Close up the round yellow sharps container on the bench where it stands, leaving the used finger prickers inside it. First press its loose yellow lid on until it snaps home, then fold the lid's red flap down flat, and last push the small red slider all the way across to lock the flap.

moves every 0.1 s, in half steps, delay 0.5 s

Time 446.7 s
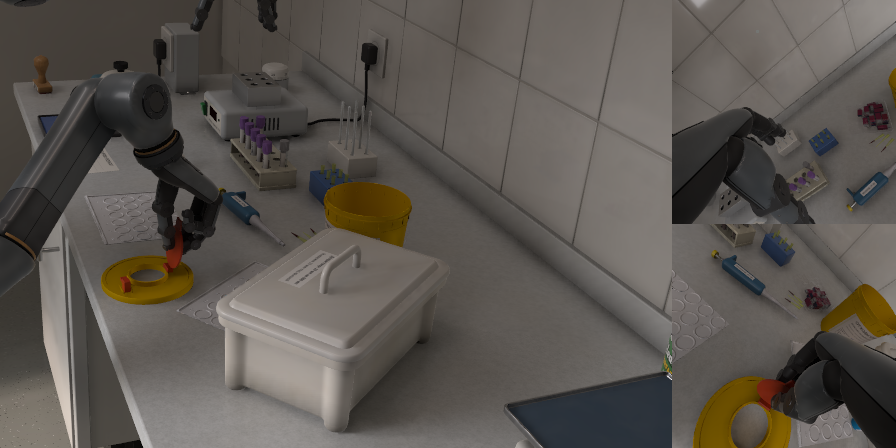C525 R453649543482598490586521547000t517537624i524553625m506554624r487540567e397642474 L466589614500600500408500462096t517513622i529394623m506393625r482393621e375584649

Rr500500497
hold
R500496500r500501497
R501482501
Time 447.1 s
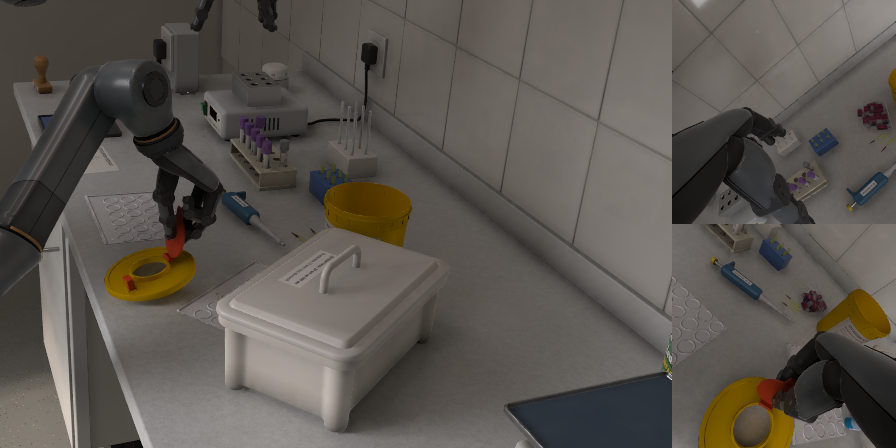C525 R454645543482598490586521547000t516539623i524553625m506553624r487541562e399642475 L466589614500600500408500462096t517513622i529394623m506393625r482393621e375584649

R503468503
R506460503r500501499
R506456503
R506454503
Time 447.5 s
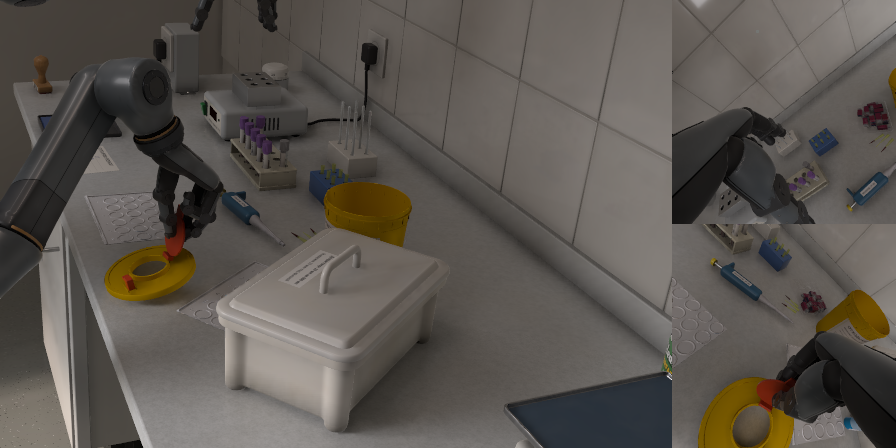C525 R454645543482598490586521547000t516539623i524552625m506553624r487541559e399642476 L466589614500600500408500462096t517513622i529394623m506393625r482393621e375584649

R507454504e536480511
R507456504e548468487
R507462501e548460471
R504476498e532472478
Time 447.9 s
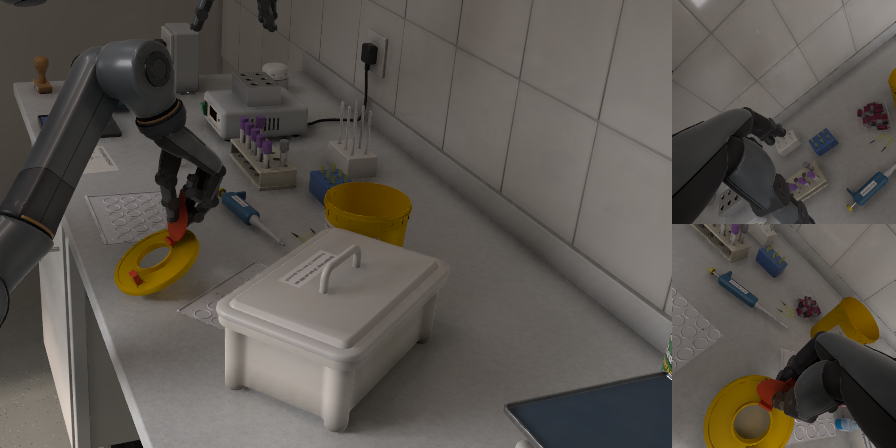C525 R455638544482598490586520547000t516539623i524552625m506553624r487542557e402641478 L466589614500600500408500462096t517513622i529394623m506393625r482393621e375584649

hold
hold
R499500501
hold
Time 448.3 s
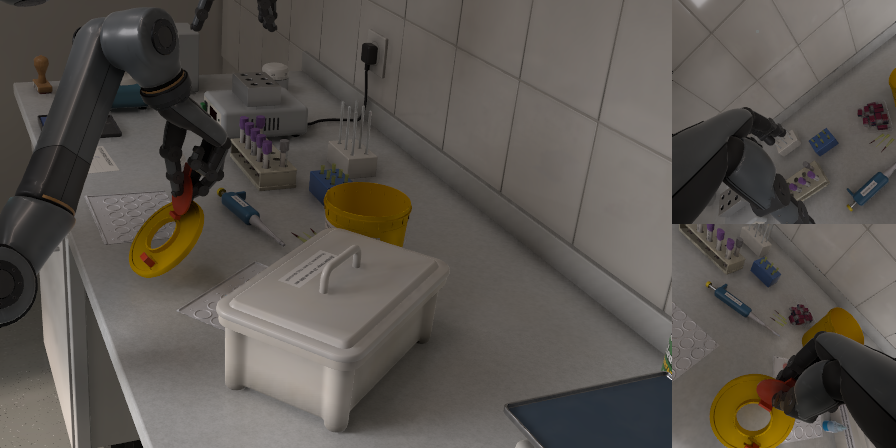C525 R456629544482598490586521547000t516539623i524552625m506553624r486542557e410636480 L466589614500600500408500462096t517513622i529394623m506393625r482393621e375584649

hold
R501498501500502500500
R510490501500506500500e517486497
R523478502500512500500e534470490
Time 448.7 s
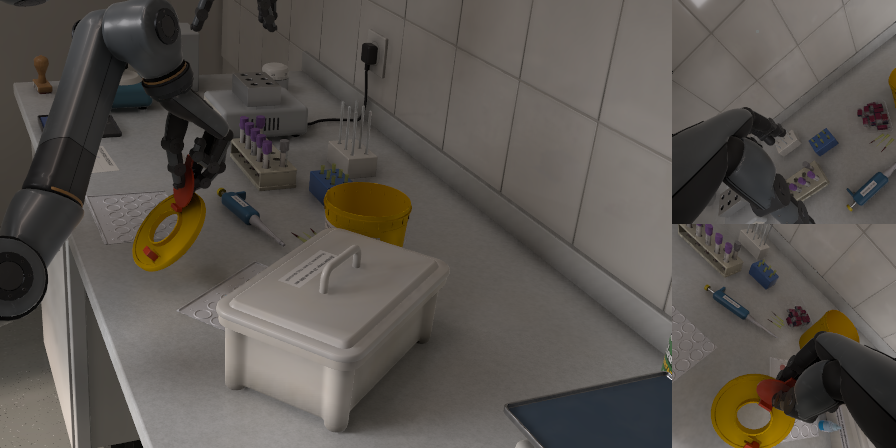C525 R456627544482598490586521547000t516539623i524552625m506553624r486542557e414632477 L466589614500600500408500462096t517513622i529394623m506393625r482393621e374584649

R540464504500522500500e552448488
R551454507501530499500e562432486
R558450508501536499500e562424492
R560450506501538499500e555424497
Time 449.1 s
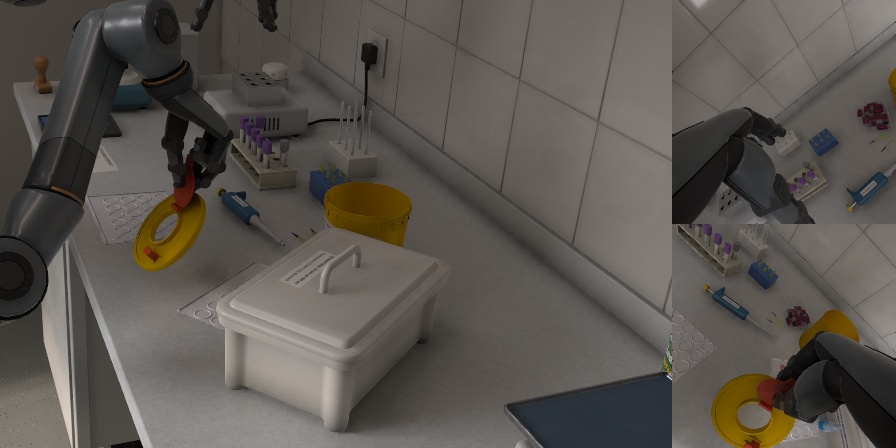C525 R457626544482598490586521546000t516539623i524552625m506553624r486542557e414632477 L466589614500600500408500462096t517513622i529394623m506393625r482393621e374584649

R561454505500538500500e548428504
R561458505501536499500e540434510
R561464508501536499500e533440514
R561468508501536499500e529442519
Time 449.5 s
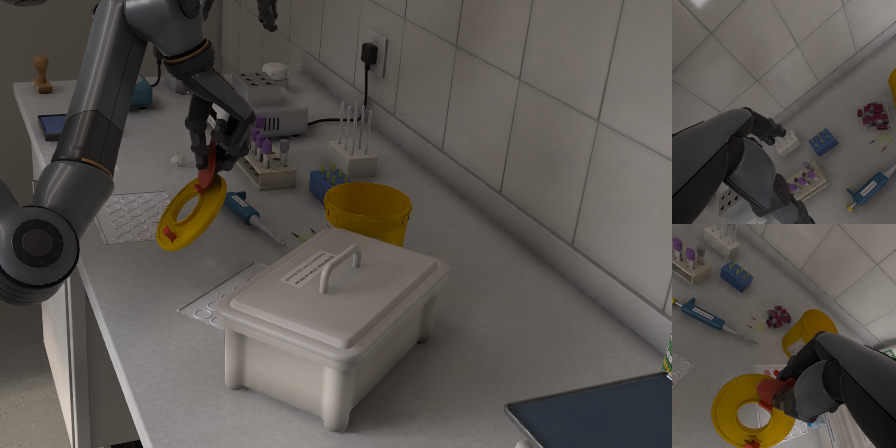C525 R466619546480598493593521530000t516539623i524552625m506553624r486542557e424622475 L466589614500600500408500462096t517513622i529394623m506393625r482393621e375584649

R561474508501538499500e525448523
R560476506500538500500e521452528
R557478506500536500500e518456530
R554480506501532499500e515460531
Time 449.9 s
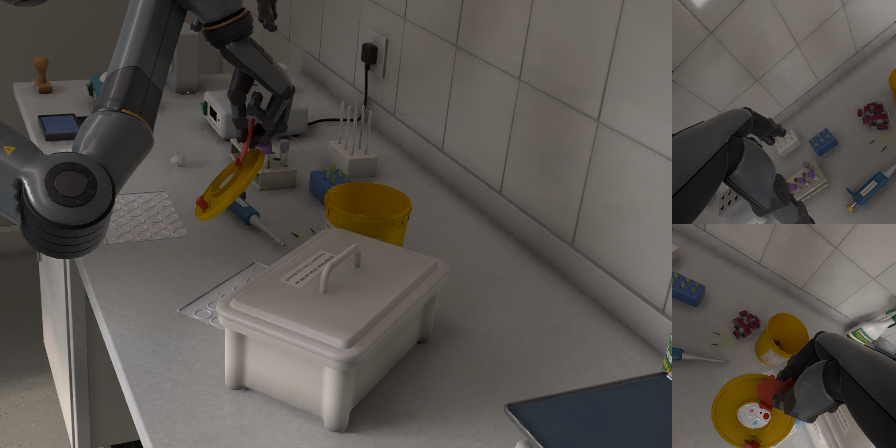C525 R479610547479598499598521504000t516539623i524552625m506553624r486542557e435607475 L466589614500600500408500462096t517513622i529394623m506393625r482393621e375584649

R543484507501526499500e512462522
R531488504501518499500e509464511
R516494501501510499500e506478505
hold
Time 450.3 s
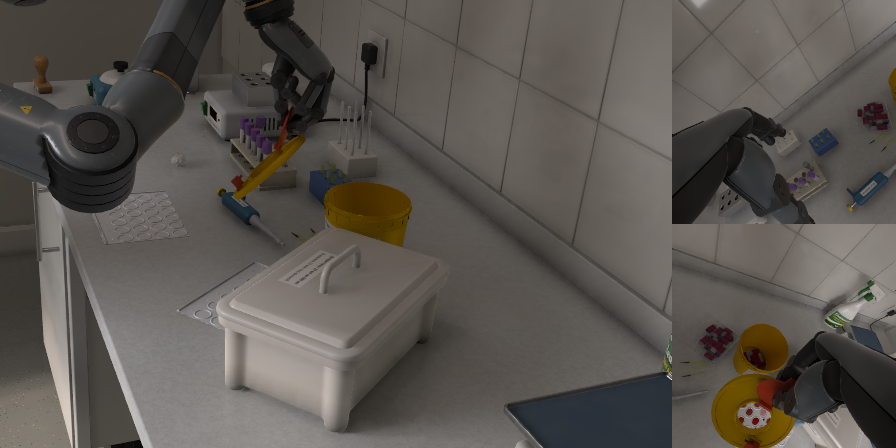C525 R492604549479598505595521476000t516539623i524552625m506553624r486542557e440595480 L466589614500600500408500462096t517513622i529394623m506393625r482393621e374583649

hold
hold
R517500505e503484503
R536502509t504519492r500501500e505470507
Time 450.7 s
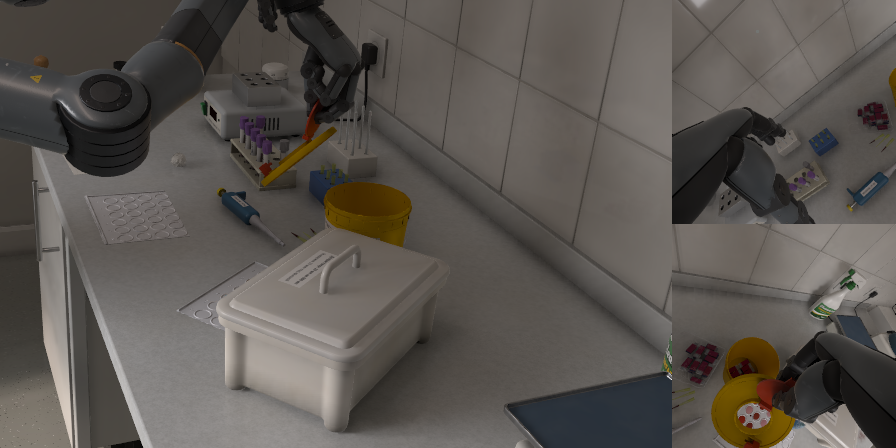C525 R501601550481598509589521460000t516539623i524552625m506553624r486542557e443587485 L466589614500600500408500462096t517513622i529394623m506393625r482393621e375584649

R551502512501500499500e506468522
R560506515
R556510511501498499500
R544514505m500494497
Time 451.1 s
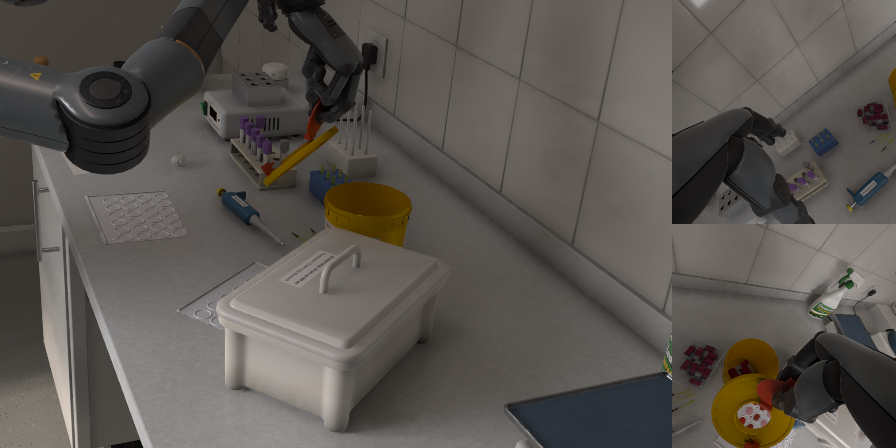C525 R501602550481598509589521460000t516539623i524552625m506553624r486542557e443586485 L466589614500600500408500462096t517513622i529394623m506393625r482393621e375584649

R532518497
R527524492501500499500
R525526488
R525526488
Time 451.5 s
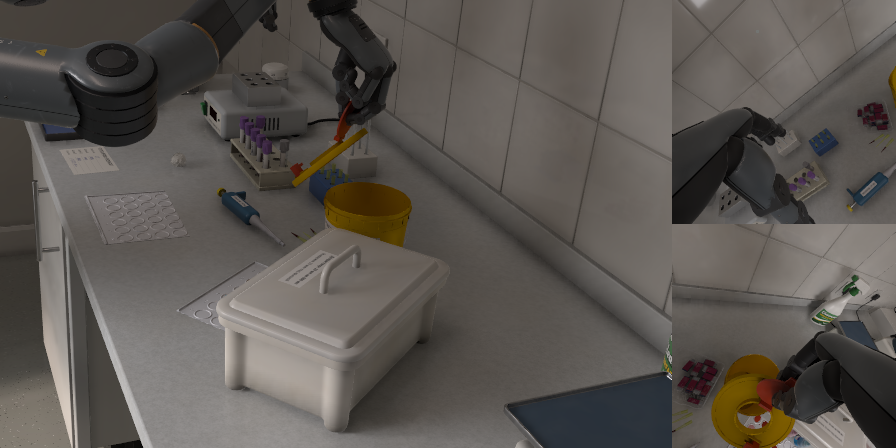C525 R513603552481598509589521460000t517539623i524552625m506553624r486543557e444580490 L466589614500600500408500462096t517513622i529394623m506393625r482393621e375583649

R524526489
R521526492
R518528492
R517526494
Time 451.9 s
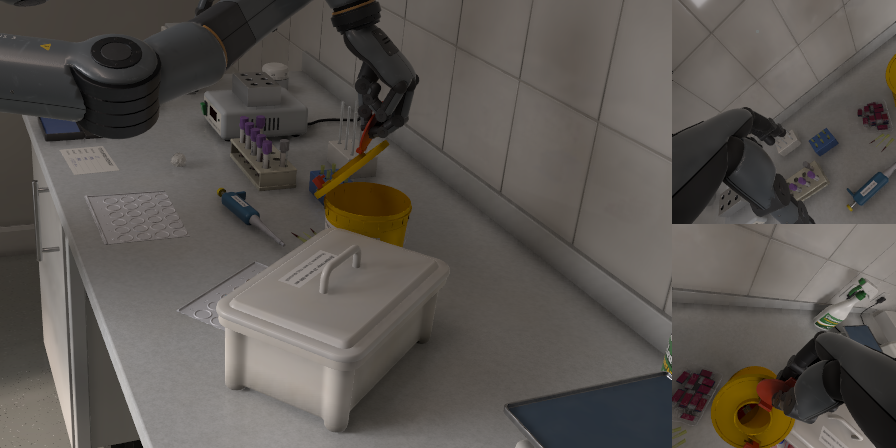C525 R520607552481598510590521461000t517539623i524552625m506553624r486543557e445579494 L465589614500600500408500462096t517513622i529394623m506393625r482393621e374584649

R510514495
hold
hold
hold
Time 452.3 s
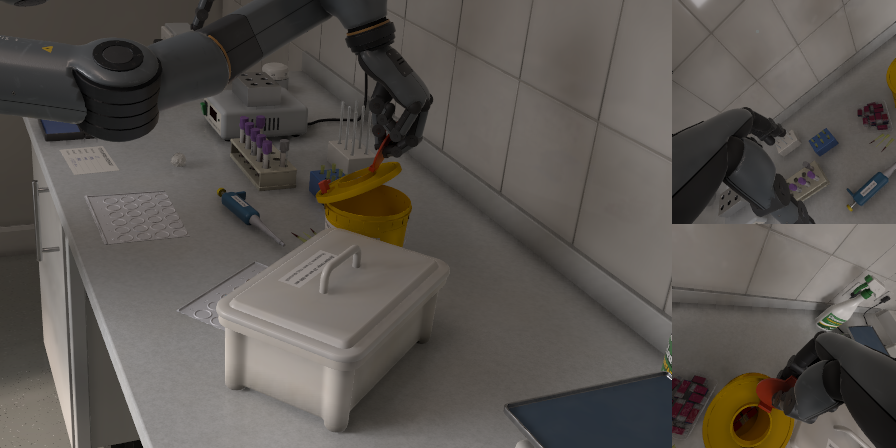C525 R525613550482598510590521461000t517539623i524553625m506553624r486543557e444581495 L466589614500600500408500462096t517513622i529394623m506393625r482393621e374583649

R500500500
hold
R504504498
R510508495500500497500
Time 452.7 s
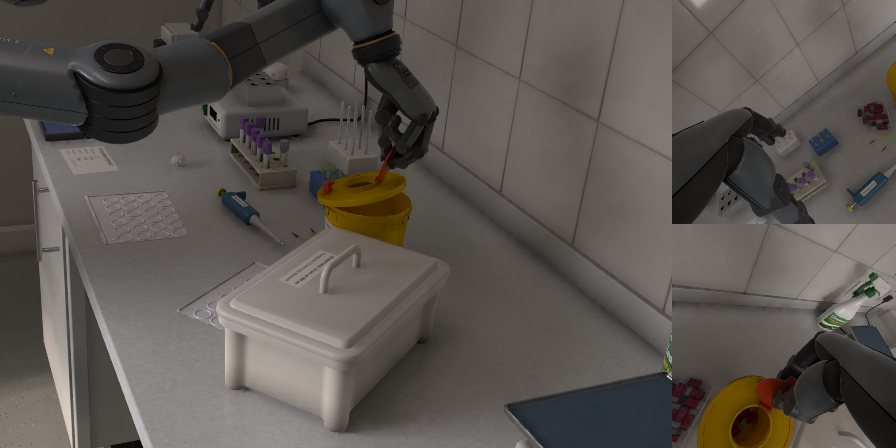C525 R527615549482598510590521461000t517539623i524553625m506553624r486543557e444582496 L466589614500600500408500462096t517513622i529394623m506393625r482393621e374583649

R513512495
R511512494500498497500
R508510497500498497500
R506512497498500496500
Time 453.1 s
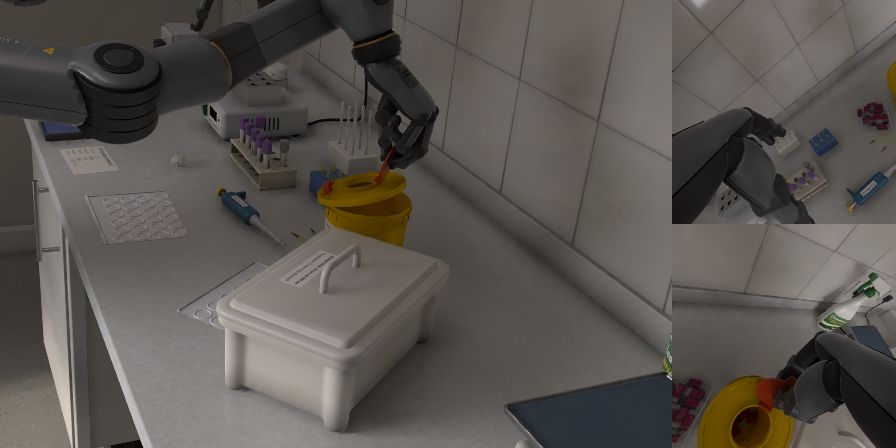C525 R527616549482598510590521461000t517539623i524553625m506553624r486543557e444582496 L466589614500600500408500462096t517513622i529394623m506393625r482393621e374584649

R501512499498500496500
R500510500498500493500
R496506502498500493500
R493502502498500493500
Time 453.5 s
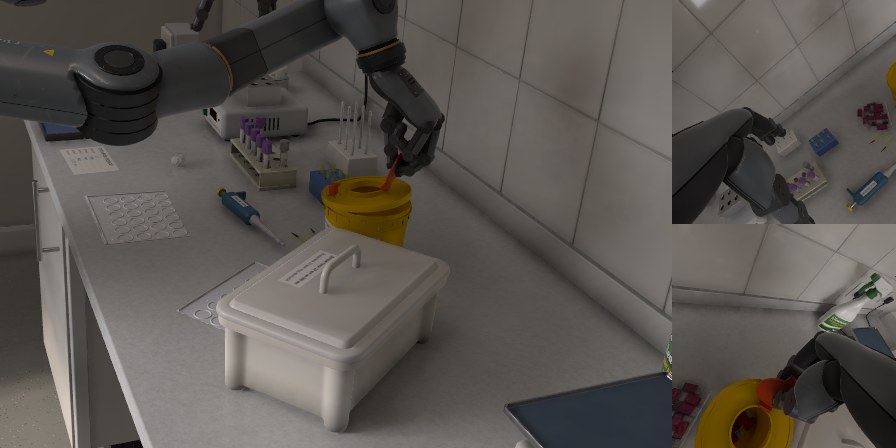C525 R529618548483598510590519462000t517539623i524553625m506553624r486543557e444582497 L466589614500600500408500462096t517513622i529394623m506393625r482393621e374584649

R492500503497500494500
R493500502497500494500
R496500502
hold
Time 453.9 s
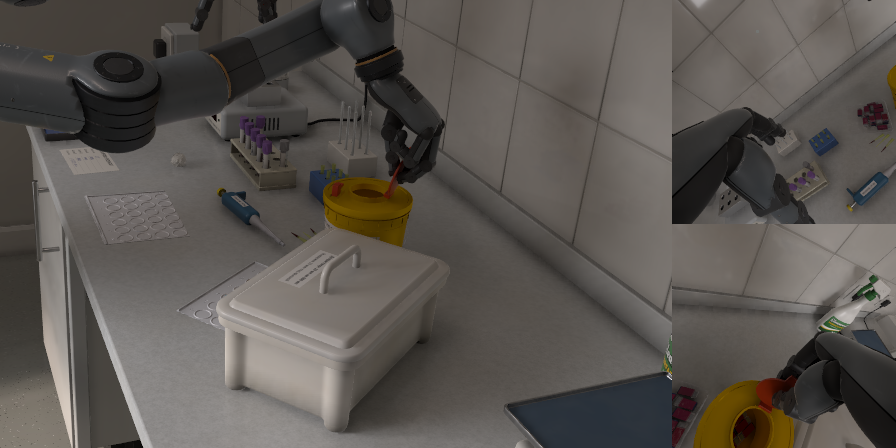C525 R530620548487599508591515461000t517539623i524553625m506553624r486543557e444584495 L466589614500600500408500462096t517513622i529394623m506393625r482393621e374583649

hold
Rt502509497i499493497m500496498
Rt500499500i500499500m500499500
Ri500501500m500501500
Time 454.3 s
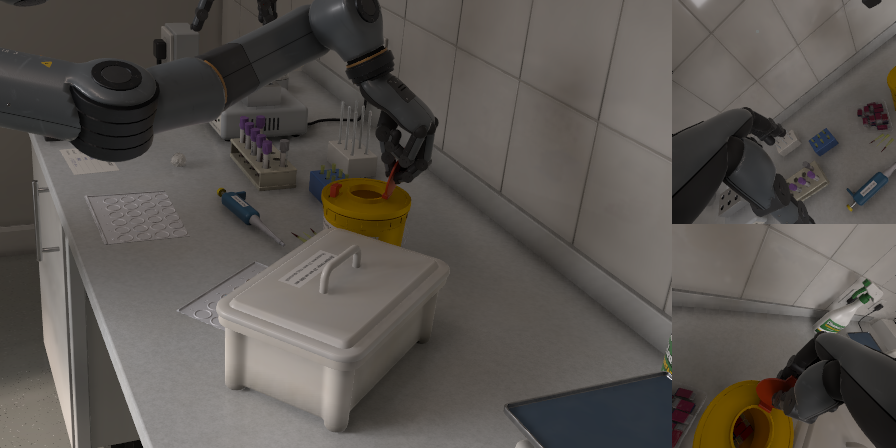C525 R528620548492599507592510461000t517539623i524553625m506553624r486543557e444586493 L466589614500600500408500462096t517513622i529394623m506393625r482393621e374583649

Rt500499500i500502500m500502500
Rt500499500i500503500m500503500
Rt500498500i500503500m500503500
Rt500491500i501510500m500509500r500498504
Rt500486500i501515500m500513500r500498506
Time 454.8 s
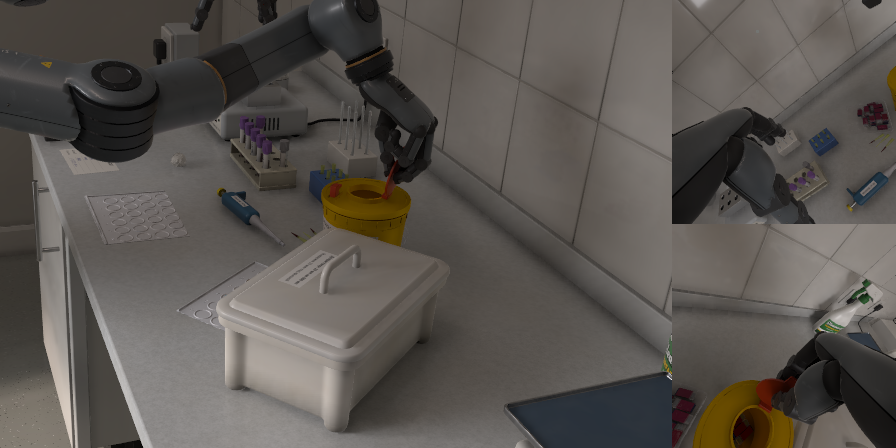C525 R528620548492599507592510461000t517537623i524553625m506554624r486543557e444586493 L466589614500600500408500462096t517513622i529394623m506393625r482393621e374584649

Rt500482500i501515499m500517500r500498507
Rt500482500i502518499m500518500r500499505
Rt500482500i502518500m500518500r500499504
Rt500483500i502518500m500517500
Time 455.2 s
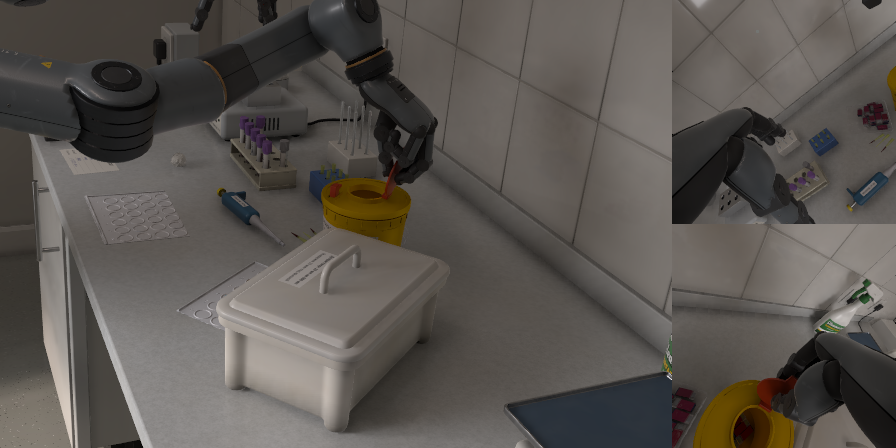C525 R528621548491599507592511461005t517535623i524557625m506557624r486543557e444586493 L466589614500600500408500462096t517513622i529394623m506393625r482393621e374584649

Rt500490500
Rt500495500
hold
hold
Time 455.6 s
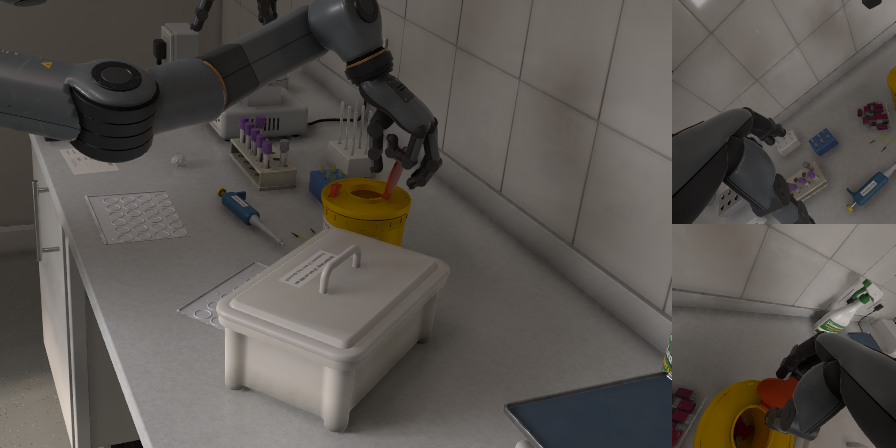C525 R528621548491599507592511461045t517515624i526577624m506577624r487540564e444586493 L466589614500600500408500462096t517513622i529394623m506393625r482393621e374583649

hold
R500498500
R501486499500496500500
R504464498500490500500
R506440497500482497500
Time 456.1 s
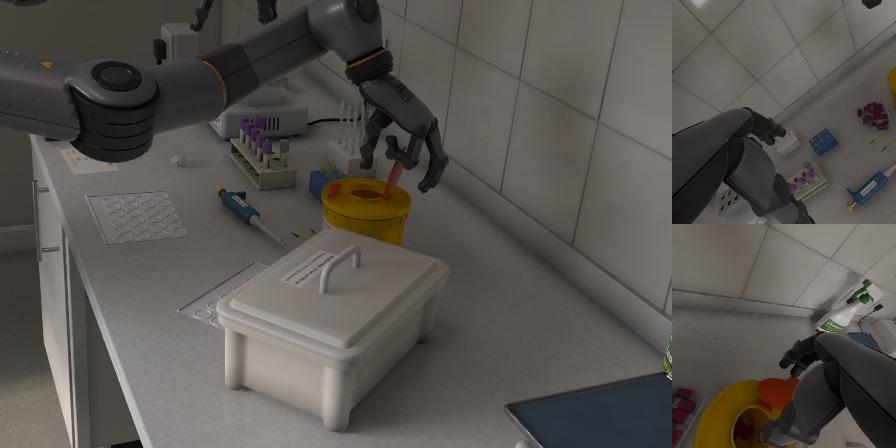C525 R528621548491599507592511461072t516502624i528591624m506591624r487540566e444586493 L466589614500600500408500462096t517513622i529394623m506393625r482393621e374584649

R507426495500472497500e504466484
R500436497501460499500e500472470
R487464505503448497500e500492459
R479488508501440496500e495506449
R478498509501438496500
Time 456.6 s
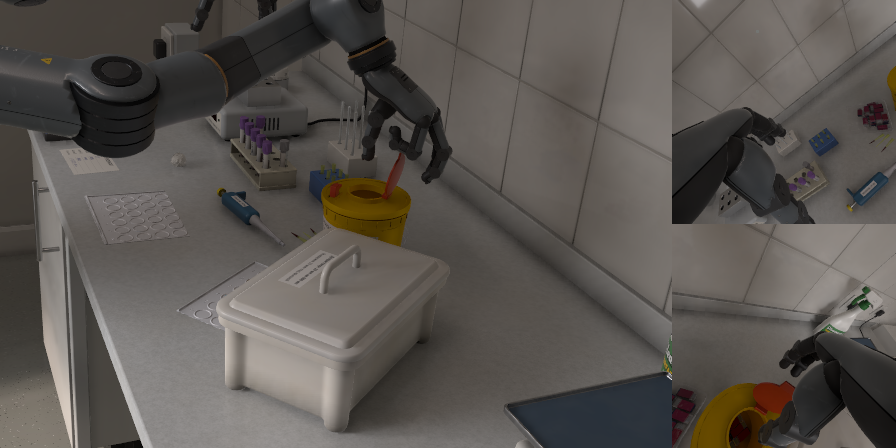C525 R529616548491599506593510466072t516502624i528591624m506591624r487540566e444584493 L466589614500600500408500462096t517513622i529394623m506393625r482393621e374584649

R476502511501438496500
R474504511501438496500
R475504509501438496500
R475504509501438496500
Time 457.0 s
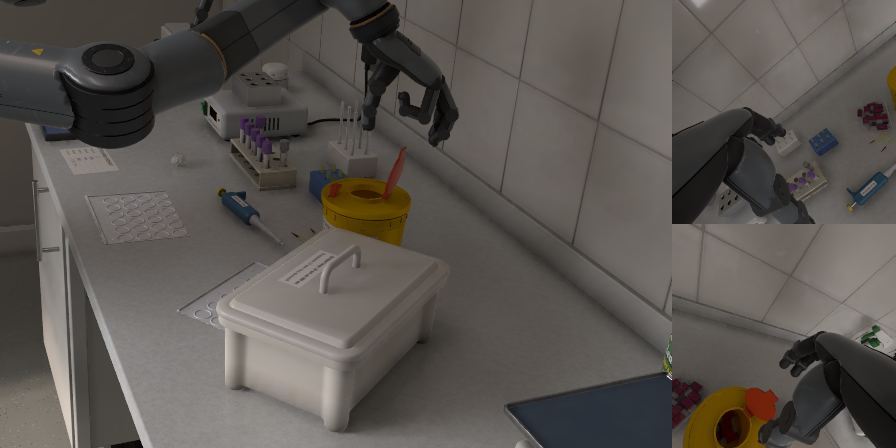C525 R528605548492600504600508498072t517502624i528591624m506591624r487540566e444580487 L465589614500600500408500462096t517513622i529394623m506393625r482393621e375584649

R478512509503438497500
R482526508503438497500
R489544503501442496500
R494560503501446496500
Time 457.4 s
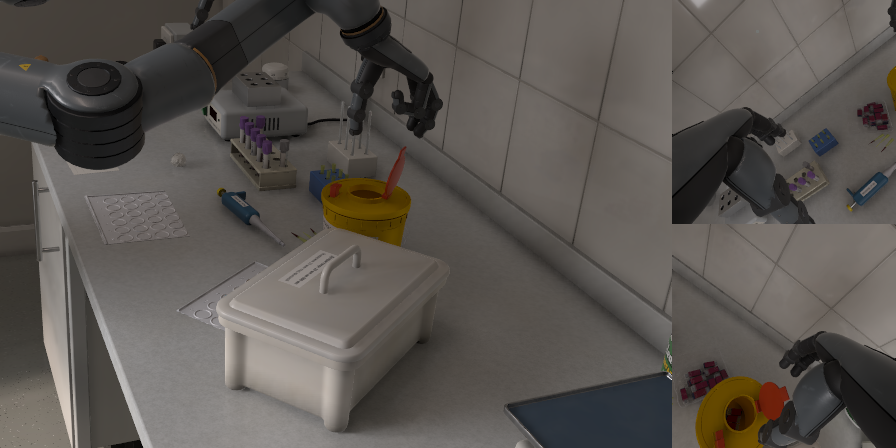C525 R523605550494600502590504543072t517502624i528591624m506591624r487540566e443582478 L466589614500600500408500462096t517513622i529394623m506393625r482393621e375584649

R499568501500452497500
R500566500500458497500
R501554499501470499500
R503538497501484499500
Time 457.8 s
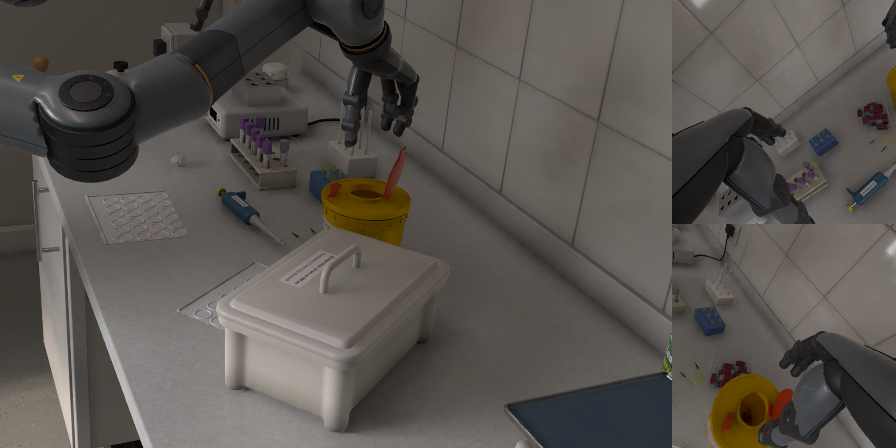C525 R518609552497600501563501578072t517502624i528591624m506591624r487540566e442584475 L465589614500600500408500462096t517513622i529394623m506393625r482393621e375584649

R501526499500494500500
R501524499
R503528500499500501500
R503532500499500501500e500504506
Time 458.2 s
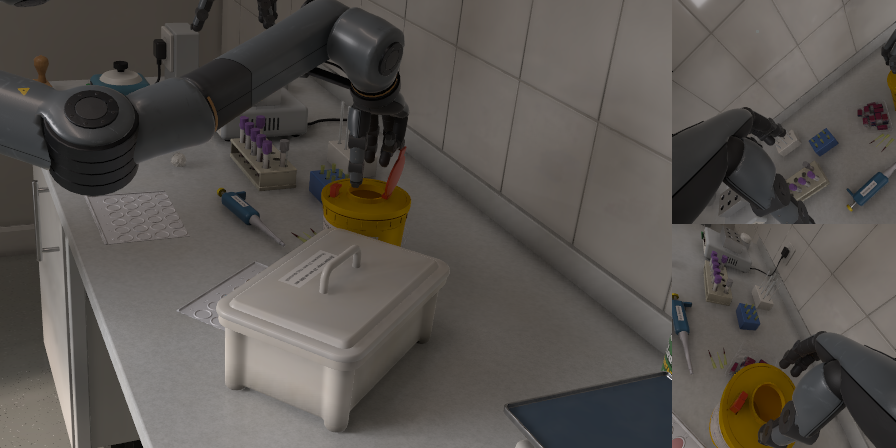C525 R518623552499600501534499594072t517502624i528591624m506591624r487540566e442589477 L466589614500600500408500462096t517513622i529394623m506393625r482393621e375584649

R501534499497500503500e499504504
Rt500502500e499506501
R503534497
Rt501503501m500502502
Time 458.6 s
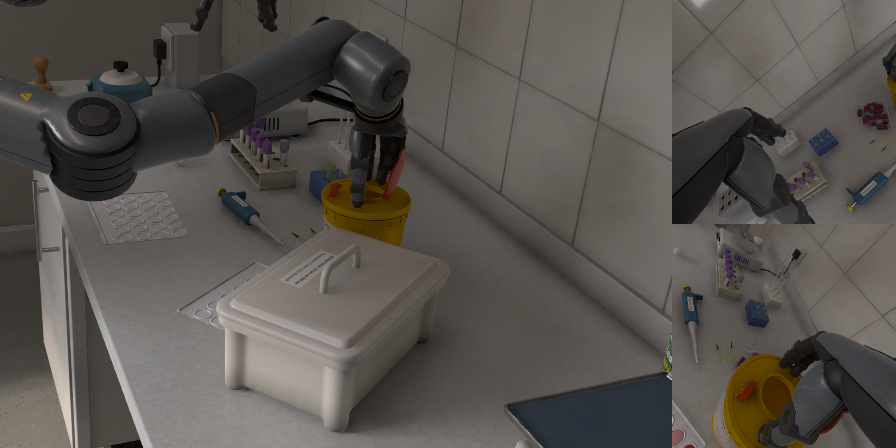C525 R519629552499600502529499596073t517502624i528591624m506591624r487540566e442591479 L465589614500600500408500462096t517513622i529394623m506393625r482393621e375584649

hold
R503564497496500507500t501504500m500503502
R504620498493502513500t501504500m500503502
R503646494492502517500
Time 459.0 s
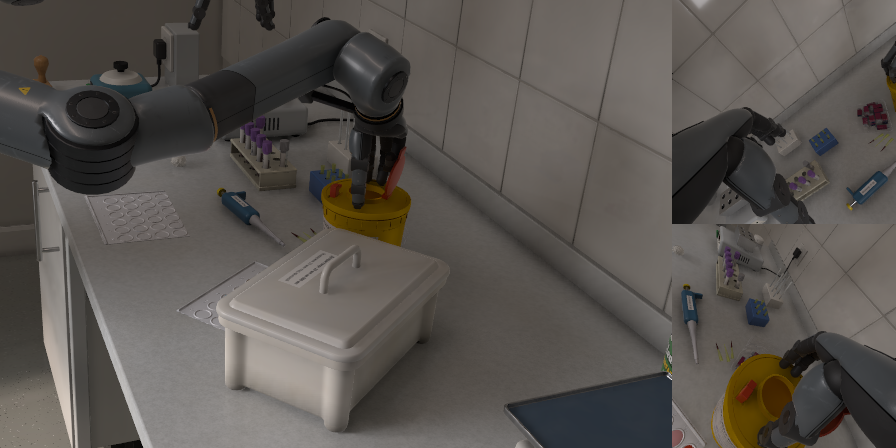C525 R519629552499600501529499596073t516500623i528591624m506590623r487540566e442590480 L465588614500600500408500462096t517513622i529394623m506393625r482393621e374583649

R511510502501500501500t501506501m500504503
Rt501507501i500499501m500505503
Rt501507501
Ri500499500m500503501
hold
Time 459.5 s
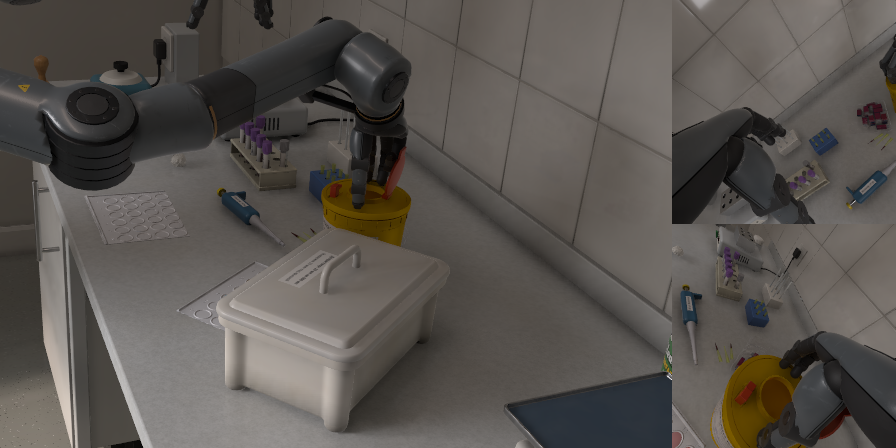C525 R519629552499600501529500596074t516500623i528592624m506590623r487540566e442590482 L464588614501600500408501462096t517513622i529394623m506393625r482393621e374583649

Rt500503500
R501506501497502503500m500501500 L504504501
R503496500497504503500
R503498500497504503500t500501500
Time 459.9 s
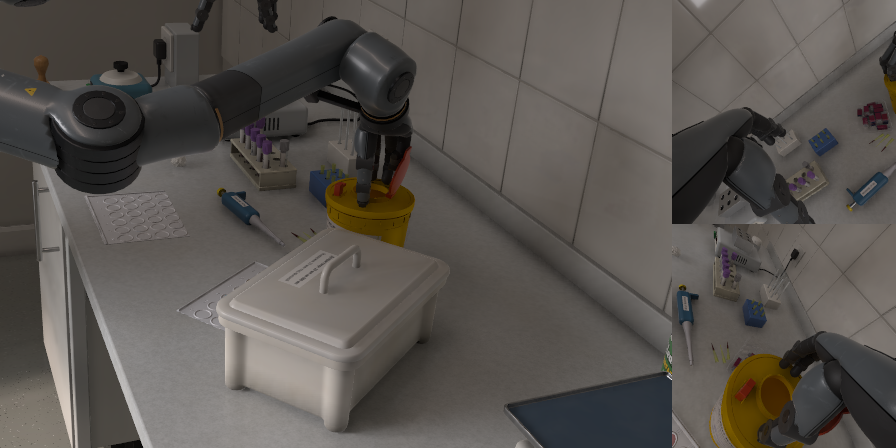C525 R520628553499600502529498596072t517503624i528591625m506592625r487540566e442590482 L466589614500600500408500462096t517513622i529394623m506393625r482393621e375584649

R501510499t499498500m500500499
R499520499499502501500t499497500m500498499
R499530499497502503500t500497500
R501534499496500504500t500497500m500498500
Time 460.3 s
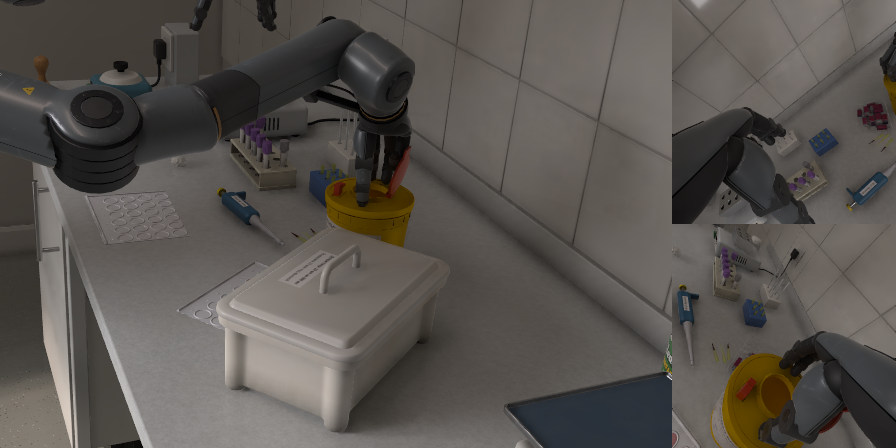C525 R520628553499600502530499595070t517505624i528590625m506593626r487540566e442590482 L465589614500600500408500462096t517513622i529394623m506393625r482393621e375584649

R500534497t500497500m500498501 L504504501
Rm500498501
Ri500501500
Rt501498500m500499502
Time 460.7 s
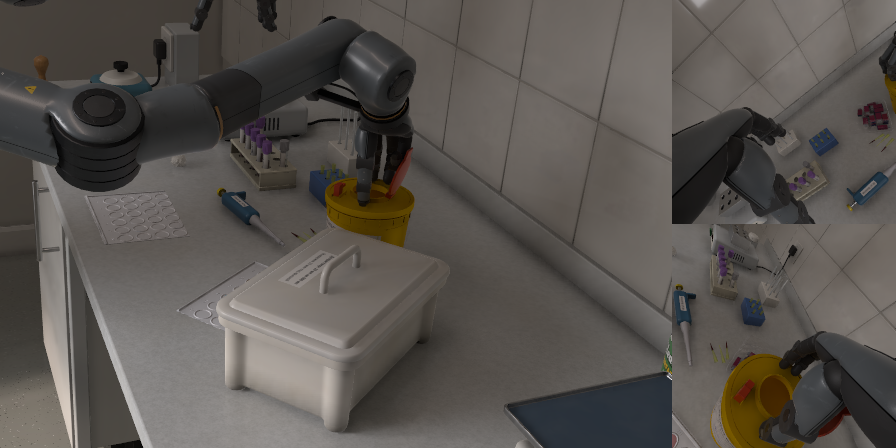C525 R521629553498600501532499595070t517505624i528590625m506593624r487540566e442590482 L465589614500600500408500462096t517513622i529394623m506393625r482393621e374584649

R500570494495500509500
R501626496489500515500
R507506501500500500500m500500503
R513508501501500501500
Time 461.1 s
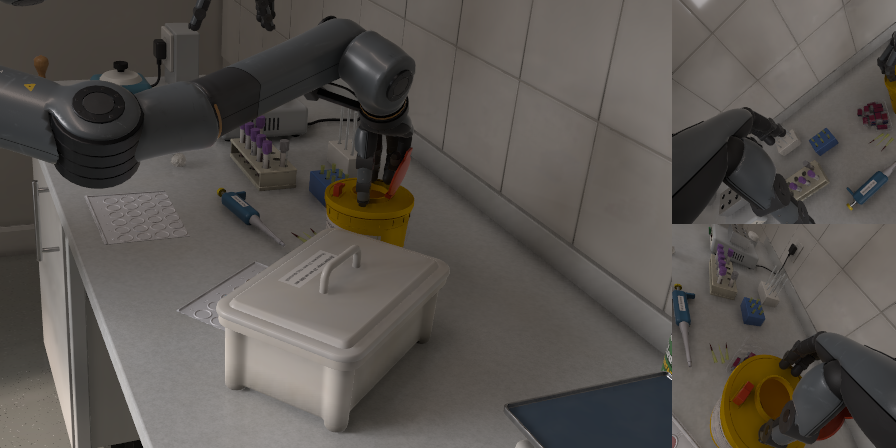C525 R521629554498600501532500595071t516503624i528590625m506591623r487540566e442590483 L465589614500600500408500462096t517513622i529394623m506393625r482393621e374584649

Rt501501500i500502500m500501503
Rt501501500
R497512497t500502500i500499500m500502501
Rt500503500i500499500
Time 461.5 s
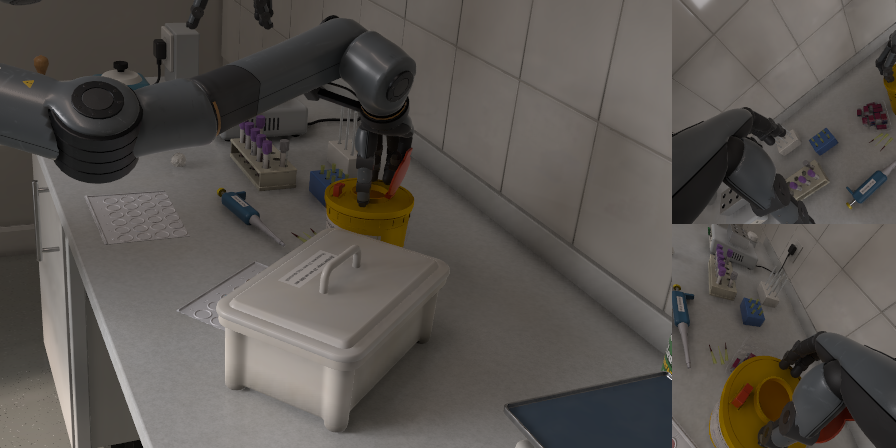C525 R520629554498600501532500595072t516501623i528590625m506590623r487540566e443589486 L463588614501600500408501462096t517513622i529394623m506393625r482393621e374583649

Rt499503500m500502500 L504502498
R501512499t499502500i500501500m500502500
R498502496m500502500
R495494493497502500500m500503500 L501502501
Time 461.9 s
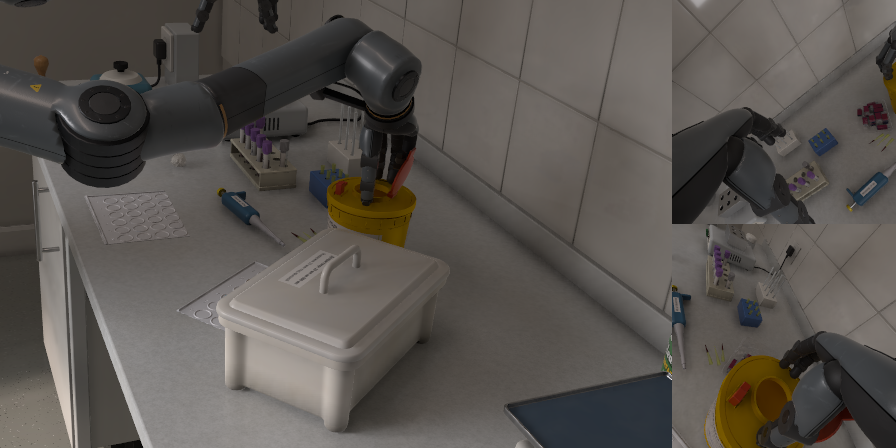C525 R522628554498600502532499595073t518500623i528591625m506589625r487540566e443589485 L466589614500600500408500462096t517513622i529394623m506393625r482393621e375584649

R495500493497504500500
R493510493t500499500m500501499
R493522496497500503500m500499499
R494532495m500498500
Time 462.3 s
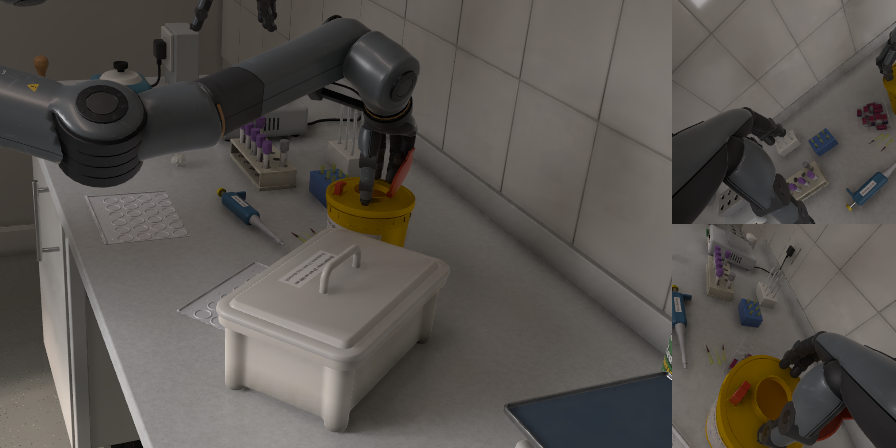C525 R522628554498600502532499595072t517502623i528591625m506590625r487540566e443590485 L465589614500600500408500462096t517513622i529394623m506393625r482393621e375584649

R496534496496500504500m500497501 L501502501
Rm500496501
hold
Rm500495502
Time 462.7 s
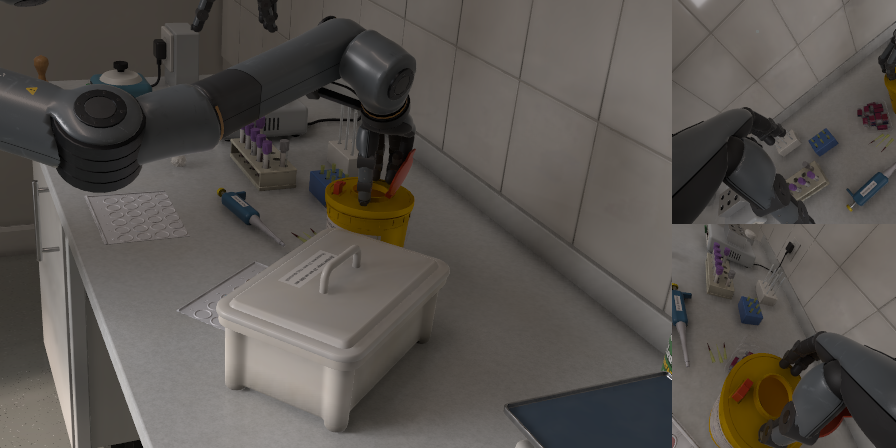C525 R521628553498600501534500594073t517503623i528591625m506593625r487540566e442590482 L466589614500600500408500462096t517513622i529394623m506393625r482393621e375584649

R497542494t502500501
R490592490493500510500m500494502
R481640485491500516500
R508508500500500500500
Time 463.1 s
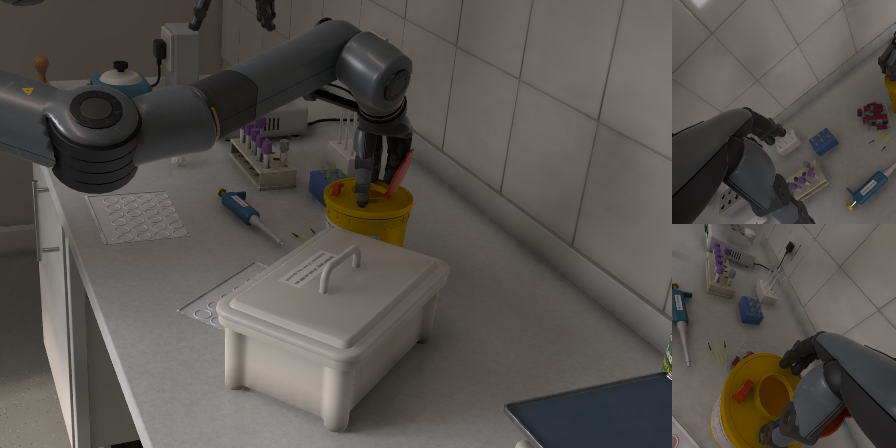C525 R521629553499600501534500594074t516502623i528591625m506594623r487540566e442591482 L465589614500600500408500462096t517513622i529394623m506393625r482393621e374584649

Rm500496502
R508510500t502502500m500497502
Rt500502500
Rm500500501
hold
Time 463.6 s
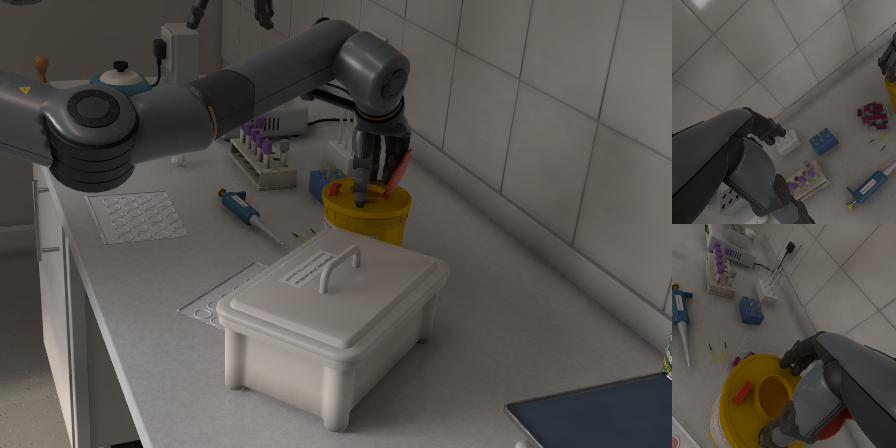C525 R520629553499600501534499594074t516501624i528591625m506592624r487540566e442591482 L464588614501600500408501462096t517513622i529394623m506393625r482393621e374584649

R500510500t499500500m500500499
R500500500t499501499m500501499
R499490499
R496488496500506503500t499501500m500501500
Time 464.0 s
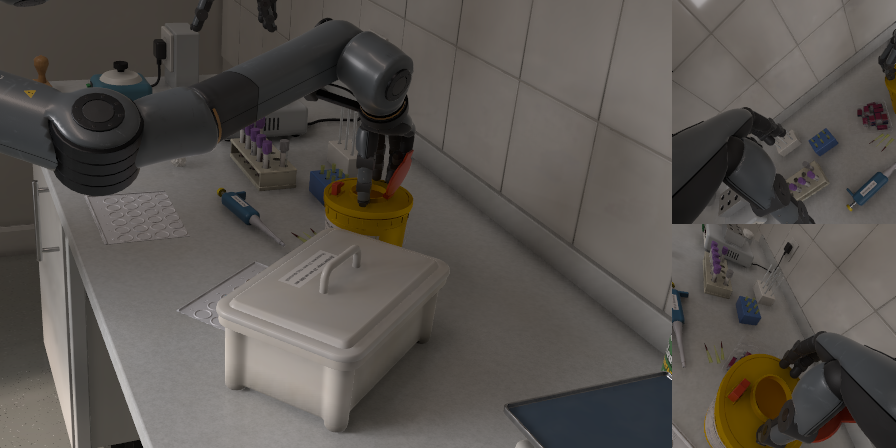C525 R521628553500600502534498594072t518502624i528591625m506589625r487540566e442591482 L465589614500600500408500462096t517513622i529394623m506393625r482393621e375584649

R490492490499512504500m500501500
R491504492
R497512497
R500524503499500504500t500499500
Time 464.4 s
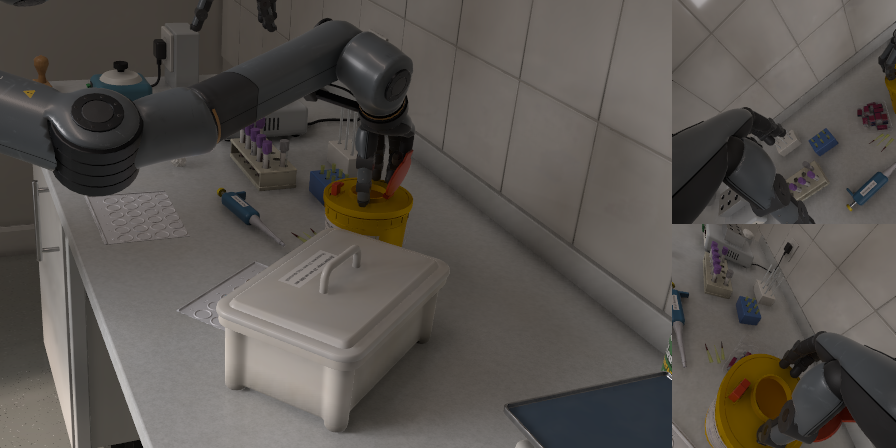C525 R521628553499600502534499594072t518502624i528591625m506590625r487540566e442591482 L465589614500600500408500462096t517513622i529394623m506393625r482393621e375584649

R500528503496500507500
R500536500493500510500
R499546499493500510500
R499548499493500510500m500502502
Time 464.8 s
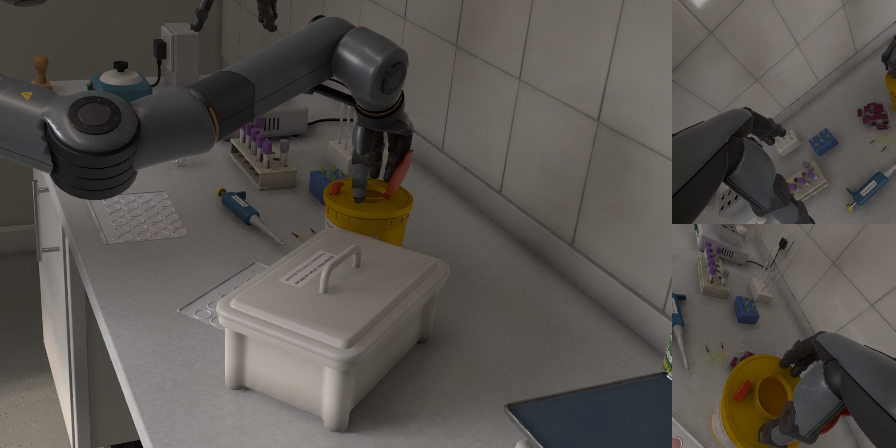C525 R520627552497600501539500592071t517503624i528591625m506591625r487540566e441591479 L465589614500600500408500462096t517513622i529394623m506393625r482393621e374584649

Rm500503503
Rt501501500
hold
R498548496m500504504 L510506501
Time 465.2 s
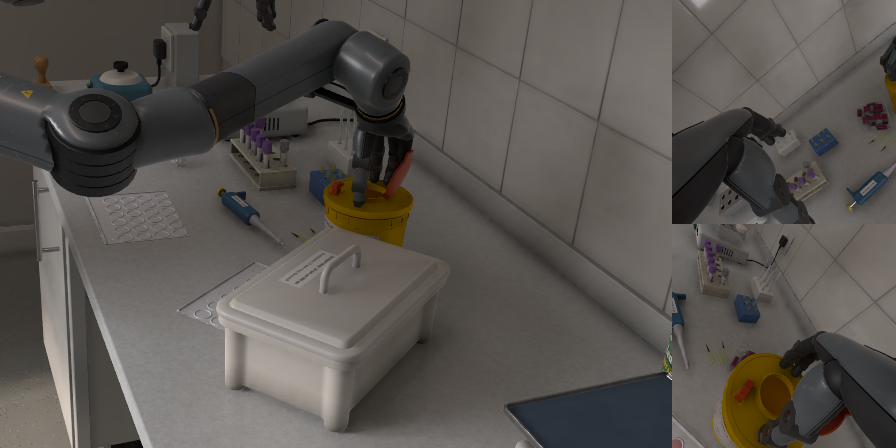C525 R520629553496600501540501592072t517502624i528591625m506590623r487540566e442591482 L465588614500600500408500462096t517513622i529394623m506393625r482393621e374584649

R498556496m500505504e500514508 L510514501e500510500
R498572496t501502500e500528508 L510528501e500524500
R498586496m500506504e499540510 L509538503e500532500
R500594494m500507504e499542510 L513536504e500530500
R514512502500500503500t502505501i500499501m500506505e500500500 L519498504e504494498
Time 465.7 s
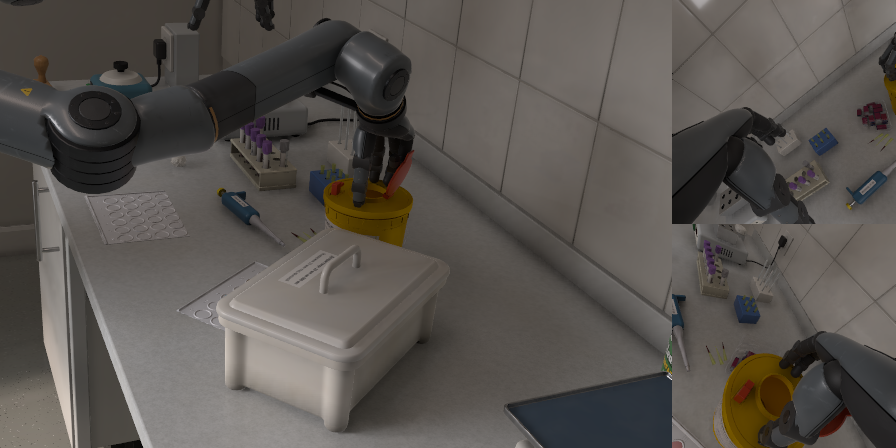C525 R520629553495600501540501592072t516501623i528591625m506589623r487540566e442591483 L464588614500600500408500462096t517513622i529394623m506393625r482393621e374584649

Rm500507505e498490496 L520488502e501478499
Rt502504501i500499500
Rt500502500m500501500
R497520497t499501500m500500499
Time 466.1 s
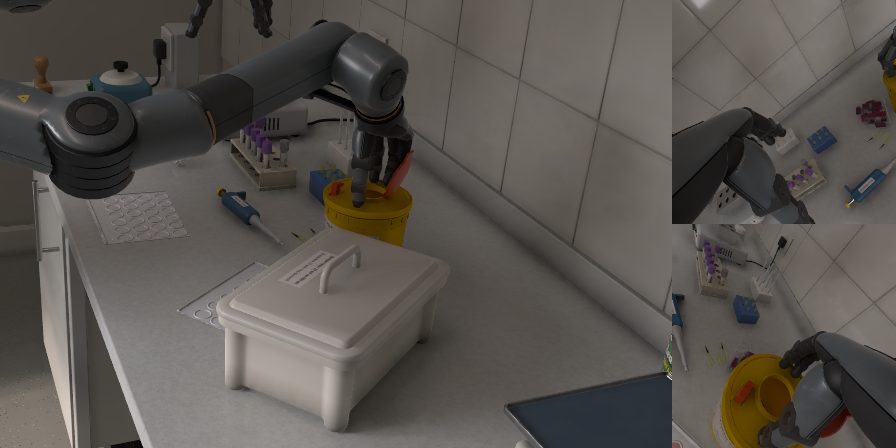C525 R520629553497600502540500592073t516500623i528591625m506588623r487540566e442594483 L463592614501600500408501462096t517513622i529394623m506393625r482393621e374588649

Rt499502500m500506498
Rt500513500i500494500m500498499r500500498 L507504501
R500510500t500522499i499489500m500493499r500500497
R500496500t500515500i500493500m500495500
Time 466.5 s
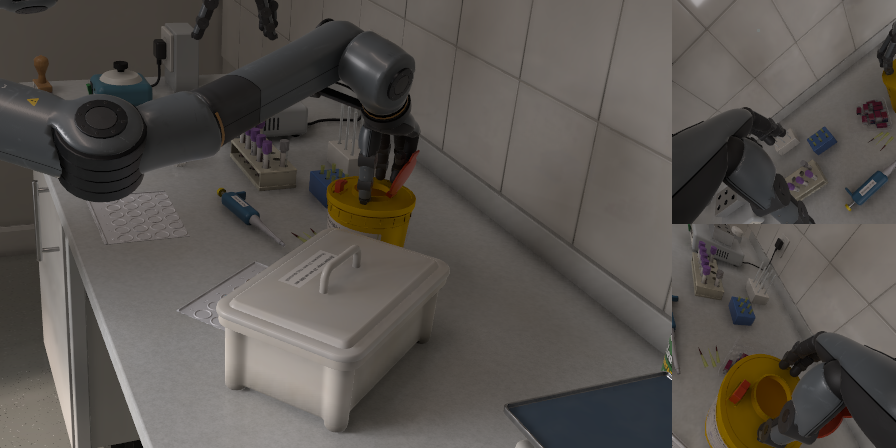C525 R522628554497600503540498592071t518504624i527590625m506593627r487540566e442593482 L466592614500600500408500462096t517513622i529394623m506393625r482393621e375587649

R497490500497500500500t500510499i500495500m500494500r500500497
R490492499497498497500t500503500i500496500m500496500r500500497
R489502498496498499500t500494500i501506500m500498500
R494512497t499485500r500500505
